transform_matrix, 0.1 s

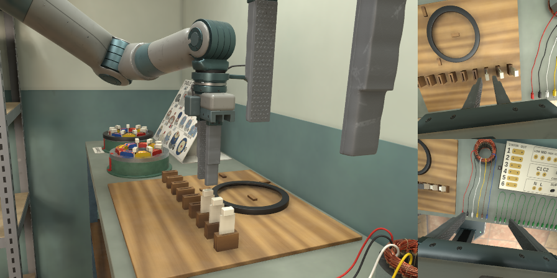R 466 -235 286, 0 0 -100, 0 -100 0, 128. L 525 121 117, 0 0 -100, 1 -100 0, 30. Base. Camera 286 -477 331, 36 91 -21, 93 -37 3
right matrix: 1.000 0.000 -0.001 0.466 0.000 -1.000 0.004 -0.235 -0.001 -0.004 -1.000 0.286; gripper: 0.128
left matrix: 1.000 0.007 -0.003 0.525 0.007 -1.000 -0.001 0.121 -0.003 0.001 -1.000 0.117; gripper: 0.030
base: 0.000 0.000 0.000

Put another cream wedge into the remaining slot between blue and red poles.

right matrix: 1.000 0.000 -0.001 0.466 0.000 -1.000 0.003 -0.235 -0.001 -0.003 -1.000 0.286
left matrix: 1.000 -0.001 -0.004 0.526 -0.001 -1.000 0.000 0.121 -0.004 0.000 -1.000 0.109
